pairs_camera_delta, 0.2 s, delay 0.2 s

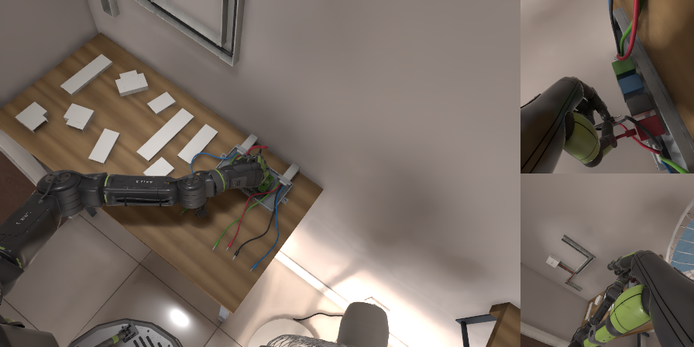R -37 340 570, -68 -69 25, 73 -58 37, 96, tips 15 -12 123, 21 106 124, 4 106 125, -13 107 122, -28 104 102. L -9 -43 1096, 28 -65 70, -95 -30 10, 0, tips 17 -38 106, 19 -54 109, 6 -45 62, -11 -43 56, -22 -42 51. Base. Camera 1043, 11 -41 -90

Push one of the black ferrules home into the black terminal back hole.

R: position x=+0 y=+0 z=+0 rotation rx=+0.0 ry=+0.1 rz=+0.0 | L: position x=-3 y=+3 z=+7 grip=+1 thumb thumb_x=+2 thumb_y=-15 thumb_z=-9 index index_x=+3 index_y=+15 index_z=-10 middle middle_x=+0 middle_y=+0 middle_z=+0 ring ring_x=+0 ring_y=+0 ring_z=-1 little little_x=+0 little_y=+0 little_z=+0 | base forward=+0 left=+0 turn_left=+0.0
